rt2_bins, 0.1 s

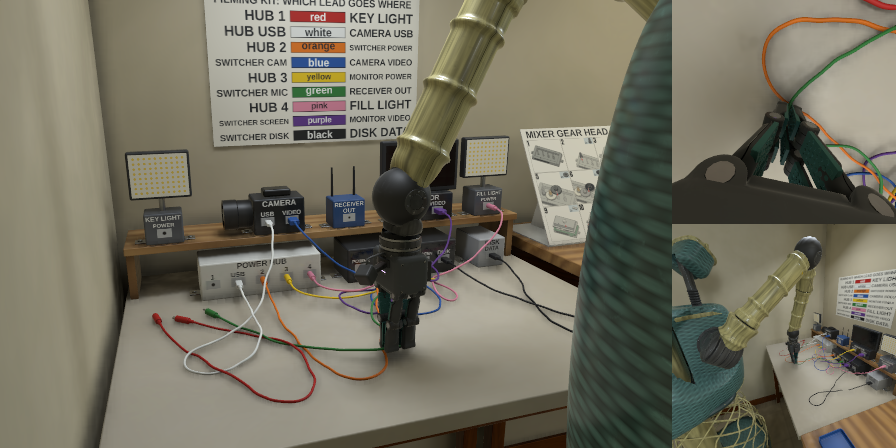R 548 -126 31, 0 0 -100, 95 -30 0, 3. Base. Camera 21 451 431, 73 -63 -26, -65 -76 -1

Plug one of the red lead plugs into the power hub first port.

0 121 116 128 127 128 124 254 128 128 128
